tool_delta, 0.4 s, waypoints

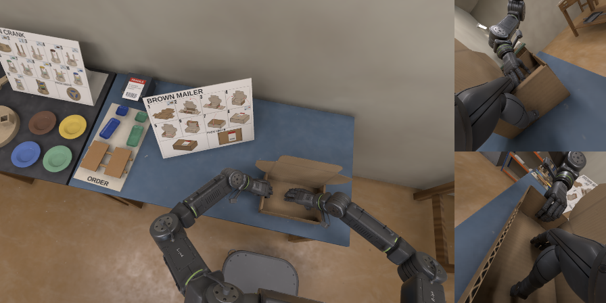R 301 1085 187, -2 100 2, -90 -3 43, 81, tips 12 -8 103, 18 89 104, 3 90 105, -11 90 102, -24 88 86. L 157 1070 219, 24 97 -3, -96 24 17, 9, tips 13 -30 103, 17 -51 104, 4 -52 104, -10 -53 101, -23 -54 91. Base. Camera 1098, 1 93 36, 100 -1 0

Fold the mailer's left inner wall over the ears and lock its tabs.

R500499509503501500500t501502501i500500500m501497502l500499501 L500502513494501499491t502486495i500504499m500501500r500501499l500502500 B500500500
